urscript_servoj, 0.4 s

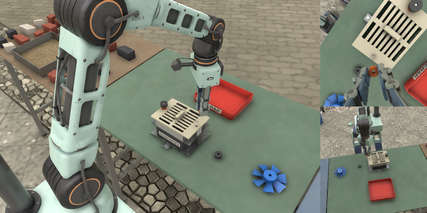R joints 9 16 5 106 -1 58 33, 474 -34 184, 0 1 -100, 60 80 1, 19. Torso joints 327. Base. Camera -88 -404 812, 52 52 -68, 67 -74 -6
servoj([0.1616, 0.2737, 0.0952, 1.8536, -0.0232, 1.0143, 0.5826])
rq_move(221)
set_torso([0.327])
set_base([0.000, 0.000, 0.0000])

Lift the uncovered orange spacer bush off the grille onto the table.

servoj([0.1379, 0.4768, -0.0411, 1.7537, 0.0200, 0.9099, 1.0479])
rq_move(238)
